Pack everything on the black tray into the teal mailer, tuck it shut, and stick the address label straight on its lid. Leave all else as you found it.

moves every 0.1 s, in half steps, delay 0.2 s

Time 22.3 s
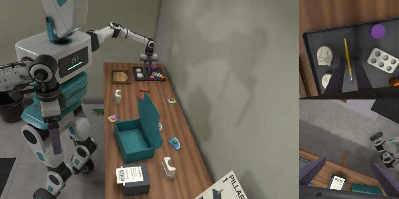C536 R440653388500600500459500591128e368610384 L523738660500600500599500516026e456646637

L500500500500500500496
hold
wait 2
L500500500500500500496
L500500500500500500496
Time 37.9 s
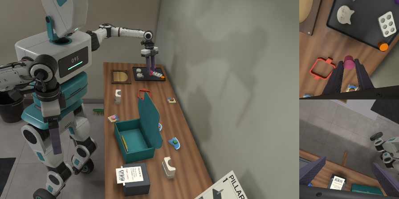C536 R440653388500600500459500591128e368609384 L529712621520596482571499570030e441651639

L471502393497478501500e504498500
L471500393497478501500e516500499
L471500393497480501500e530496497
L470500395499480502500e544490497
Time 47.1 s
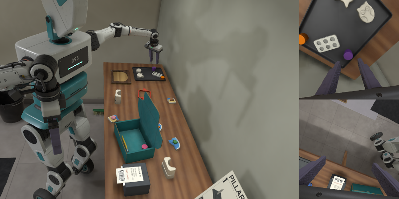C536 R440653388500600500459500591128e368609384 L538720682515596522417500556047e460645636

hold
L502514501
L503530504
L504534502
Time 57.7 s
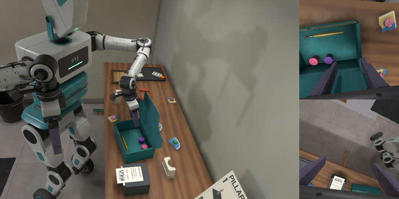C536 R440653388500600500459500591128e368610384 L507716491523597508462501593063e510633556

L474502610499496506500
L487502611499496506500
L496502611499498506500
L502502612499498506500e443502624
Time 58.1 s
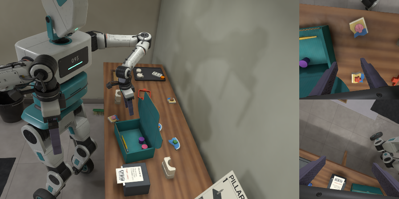C536 R440653388500600500459500591128e368610384 L499716514520598507461501592063e509634578

L507502610500498504500
L510500609500496504500
L511500612500496504500
L509500611500498504500
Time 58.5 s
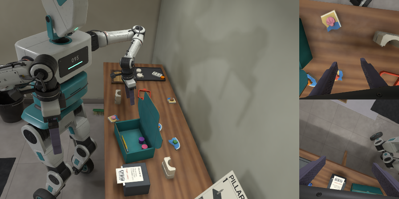C536 R440653388500600500459500591128e368609384 L499716538516599505459501591063e497635607

L509500611500498504500
L512500610500498504500
L511502612500496504500e383528550
L509502611500498504500e389526538
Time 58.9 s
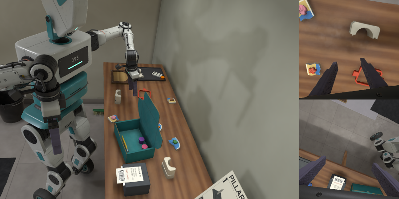C536 R439653388500600500459500591128e368609384 L502716565511599504458501591063e465641634

L510500609500498504500e401522526
L512500610500498504500e421516513
L512500610500498504500e432516508
L510500609500498504500
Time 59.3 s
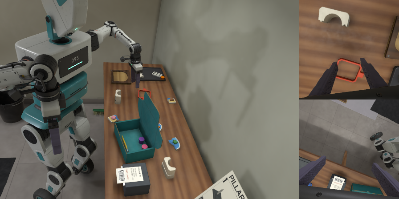C536 R439653388500600500459500591128e368609384 L504717589508600503456501590063e443646640

L510500609501498503500
L510500609500498504500
L512500610498498504500e485504499
L512500610498498504500e494506499
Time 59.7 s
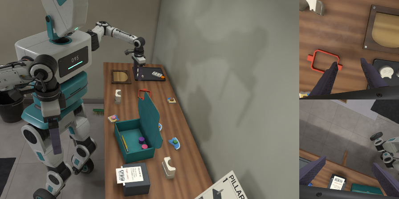C536 R440653388500600500459500591128e368609384 L506717610505600502455500589063e435647640

L510500609501498503500e500502500
L511508603501498503500e511496501
L510520591501498503500e520496501
L507532559e518502500
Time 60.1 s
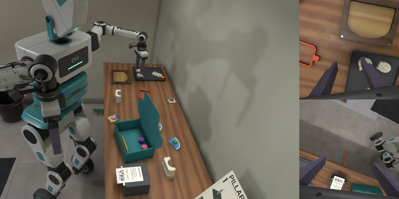C536 R439653388500600500459500591128e368610384 L509717637501600500453501588063e434648640

L503536526502500501500
L503524508
hold
hold
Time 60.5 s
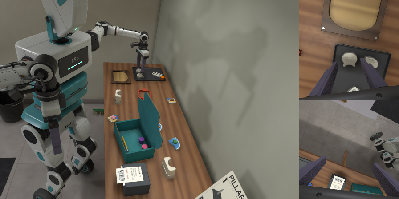C536 R440653388500600500459500591128e368609384 L510723648500600500452500588063e436648640

hold
hold
hold
hold
L498500499
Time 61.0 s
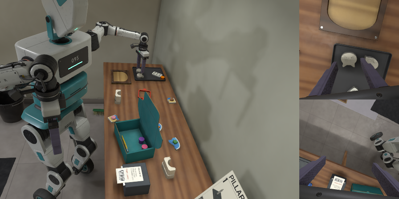C536 R440653388500600500459500591128e368609384 L510724648500600500452500588063e436648640

hold
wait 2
L500522500500498500500
L502542501500494500500
L502546501
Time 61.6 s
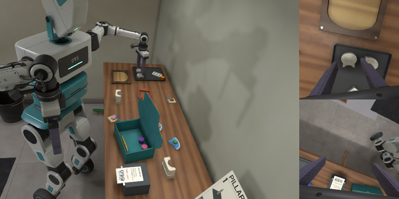C536 R440653388500600500459500591128e368609384 L510724647500600500452500588063e436648640

L502542501500498500500
L500538500
L501534498
L500520500
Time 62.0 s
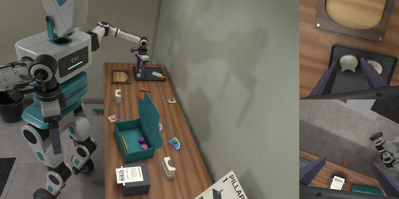C536 R440653388500600500459500591128e368609384 L510734648500600500450500586063e438648640

hold
hold
L500500500500500500496
L500500500
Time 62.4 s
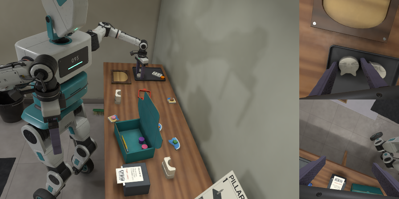C536 R439653388500600500459500591128e368609384 L510737648500600500450500586063e439648640

hold
L500500500500500500496
L500500500
L500500500500500500496
hold
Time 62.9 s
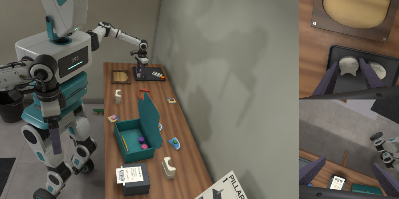C536 R440653388500600500459500591128e368609384 L510737648500600500450500586056e439648640

L500500500500500500496
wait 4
L500476500e491504500
L501452498e487504500
L499426493
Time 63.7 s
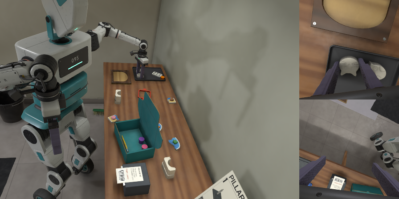C536 R440653388500600500459500591128e368609384 L510738648500600500450500586052e439648640

L497412483
L489424453500502500500
L484450422e482500500
L482476403e489504499
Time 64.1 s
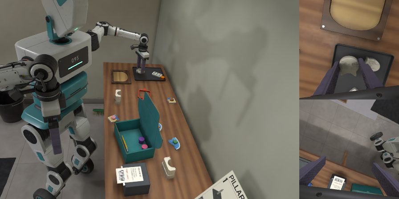C536 R440653388500600500459500591128e368609384 L510723646500600500450500586052e436648640

L482492394499502502500e496502500
L479500390497504501500e507500499
L479502390497504501500e511498501
L480502389e522498500
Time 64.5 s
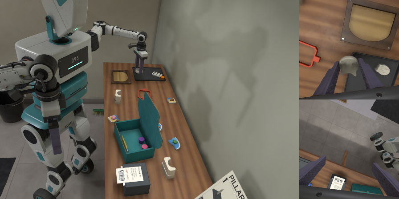C536 R440653388500600500459500591128e368609384 L506716627500600501451499587052e432648640

L480502389497502501500e531498499
L481500391e544498497
L481500391497504501500
L481500391
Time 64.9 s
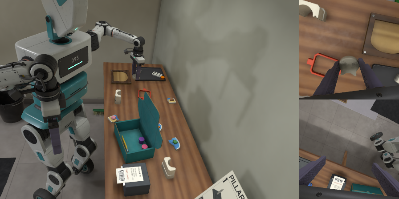C536 R440653388500600500459500591128e368609384 L502716603500600501453499588052e437647640

L478502392
L481500391500502500500
L481500391499504502500
L481500391497504501500
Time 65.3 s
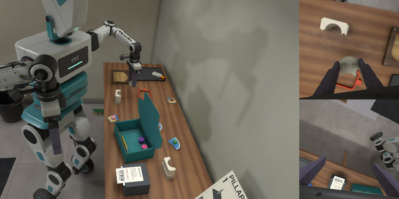C536 R440653388500600500459500591128e368609384 L497716579500600501454500589052e451644638

L480500393
L481500391498502499500
L484500390e611474407
L488498390497502501500e600470397
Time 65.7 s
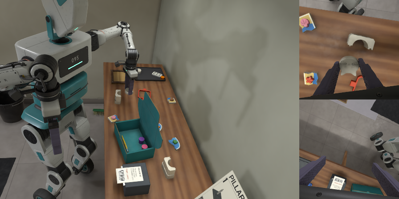C536 R440653388500600500459500591128e368609384 L492716553500600501456499590052e482638623

L494498391497502501500
L502500390497502501500
L508500391500504500500
L517498391
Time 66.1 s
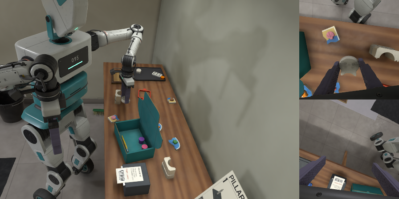C536 R440653388500600500459500591128e368609384 L490716532500600501458499591052e498634605

L522500393498502499500e531492397
L532500396
L538498396498504499500
L538498396
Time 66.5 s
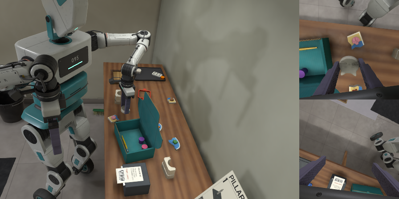C536 R440653388500600500459500591128e368609384 L492716508500600501459499591052e509633579

L539500399498502499500
L541500400498502499500
L541500400496504498500
L542500403e483506410
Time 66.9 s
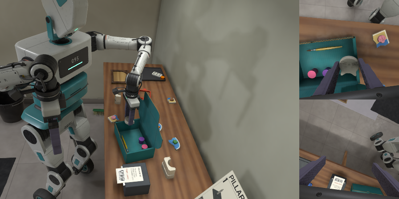C536 R440653388500600500459500591128e368610384 L500716486499600501461498592052e510634558

L539500410499502497500
L531500431499502497500
L522500455
L513498477
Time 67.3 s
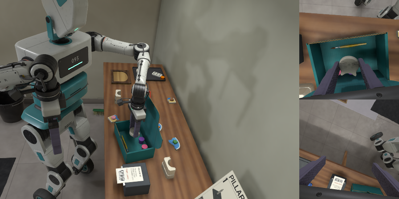C536 R440653388500600500459500591128e368610384 L509716462499600501463499593052e505637534

L505500494
hold
hold
hold
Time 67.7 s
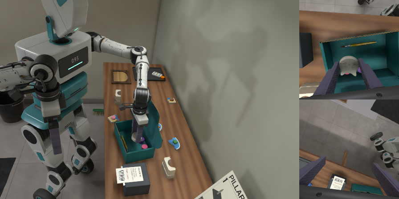C536 R440653388500600500459500591128e368610384 L511716458500600500463500593052e504637532

hold
L500518500
L500538500
L499560502
L501570503
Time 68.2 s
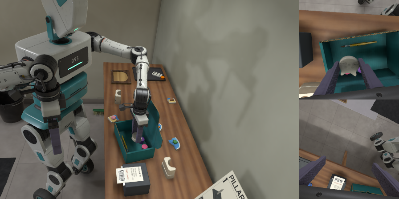C536 R439653388500600500459500591128e368610384 L511717458500600500463500593052e504638532

L501566503e495530491
L500552500
L500538500
L500528500500500500510
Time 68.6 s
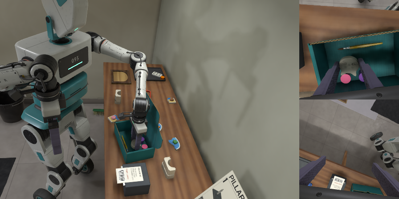C536 R440653388500600500459500591128e368609384 L511731459500600501464500593052e503645531

L500514500500500500509
L500504500
hold
hold
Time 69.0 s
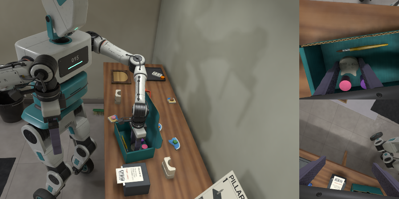C536 R440653388500600500459500591128e368609384 L511738458500600500463500593052e502649530

hold
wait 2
L500478500
L500452500
L501424498
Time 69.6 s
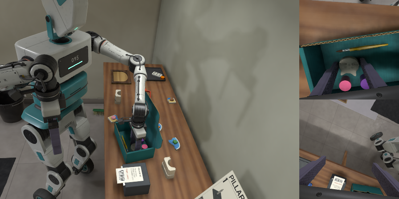C536 R440653388500600500459500591128e368609384 L511738458500600500463500593061e502649530

L499410506500500500507e511446514
L488426534
L474454568
L464478589501498503500
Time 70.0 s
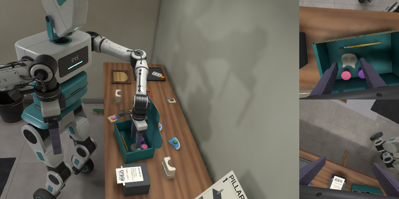C536 R439654388500600500459500591128e368610384 L511721459501600500464501593061e505638535

L462494599
L460502603
L459502605e507490592
L459502605502498501500e501486596
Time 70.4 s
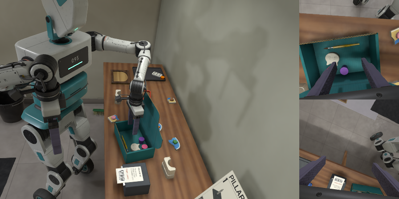C536 R440653388500600500459500591128e368609384 L505716476500600500463500593068e509635550

L459502605e495490595
L459502605
L462502604502498501500
L467502606
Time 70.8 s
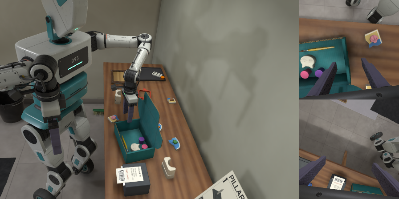C536 R440653388500600500459500591128e368610384 L495716501501600499462501593068e509632576

L472502609
L480502608
L488502609502498501500
L496500611
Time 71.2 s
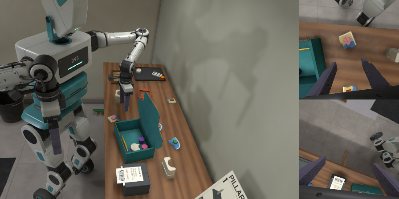C536 R440653388500600500459500591128e368610384 L489716522501600499461501592068e504634594

L501500609502498501500
L507500610
L515500609
L516500610502498501500
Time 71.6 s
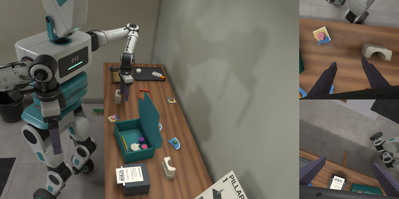C536 R440653388500600500459500591128e368610384 L488716546500600499460501592068e485638620

L518502611e376528551
L519500609e386532534
L519500609503498499500
L518500611
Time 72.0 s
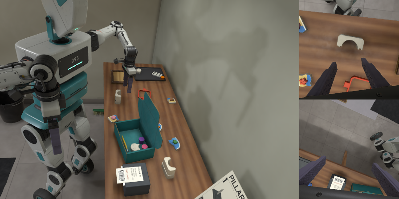C536 R439653388500600500459500591128e368610384 L491717569500600499459501591068e457643637

L518500611
L519500609e440512500
L519500609502498501500e452512499
L517500608e465504499
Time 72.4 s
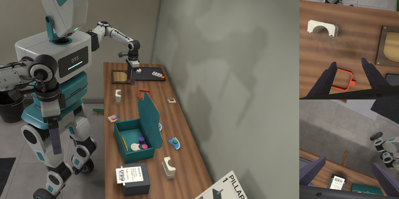C536 R439653388500600500459500591128e368610384 L495717593500600499459501591068e437647640

L517500608503498499500e474500499
L520500607e485498499
L519498609e494500499
L519500609e504502500
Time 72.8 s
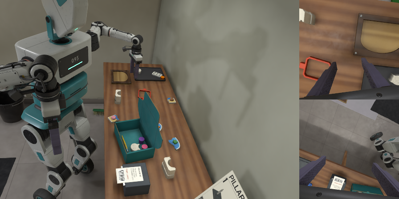C536 R439653388500600500459500591128e368610384 L499717617499600499457500590068e428649640

L520500607503498499500
L520500607
L520500607
L520510603e535498501
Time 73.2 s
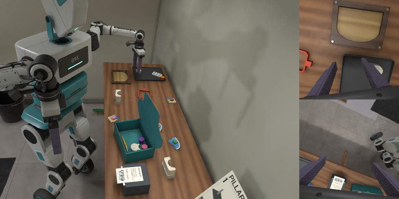C536 R440653388500600500459500591128e368609384 L503717640500600499457500590068e428649640

L517520590503498499500e538504500
L512530559
L508534526
L505524507
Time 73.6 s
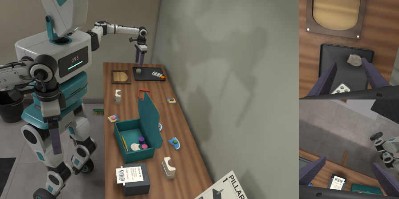C536 R440653388500600500459500591128e368609384 L507719662500600499456500590068e435648640

hold
L503500499500500500500
hold
hold
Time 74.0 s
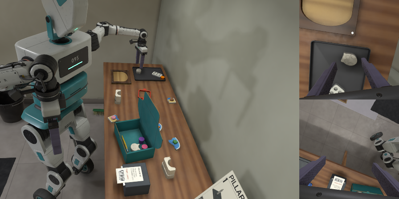C536 R440653388500600500459500591128e368609384 L508724666500600500456500590068e437648640

L500522500500498500500
L500542500
L500546500500498500500
L500542500500498500500
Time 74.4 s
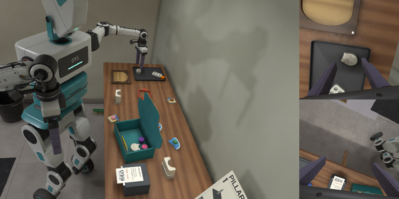C536 R439653388500600500459500591128e368609384 L508727666500600500455500589068e438649640

L500538500
L500532500
L500518500
L500506500
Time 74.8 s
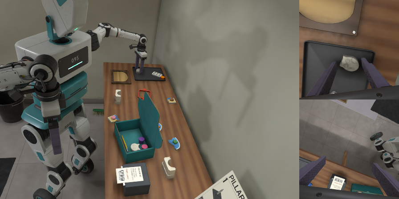C536 R440653388500600500459500591128e368609384 L508736666500600500454500589068e440650640

hold
L500500500500500500496
hold
hold
hold
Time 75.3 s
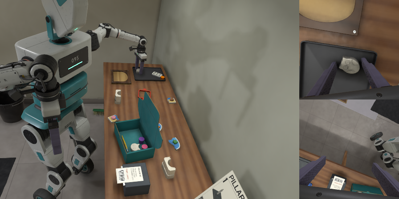C536 R440653388500600500459500591128e368609384 L508737666500600500454500589068e440650640

L500500500500500500496
hold
L500500500500500500496
hold
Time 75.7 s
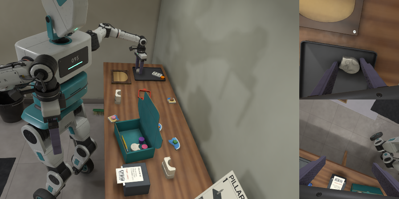C536 R440653388500600500459500591128e368609384 L508737666500600500454500589060e440650640

L500500500500500500496
hold
L500500500500500500496
hold
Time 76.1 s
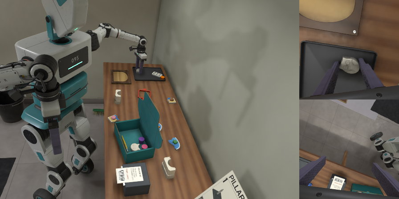C536 R440653388500600500459500591128e368609384 L508737666500600500454500589054e440650640

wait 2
L500478500
L500452500
L498426495e479494501
L497414483
L496426454
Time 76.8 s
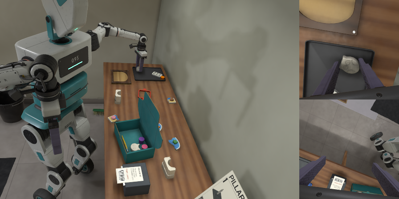C536 R440653388500600500459500591128e368609384 L508730665500600500454500589054e439649640

L491448422
L487474403500502500500
L486492394e474506499
L487500392497502501500e483508499
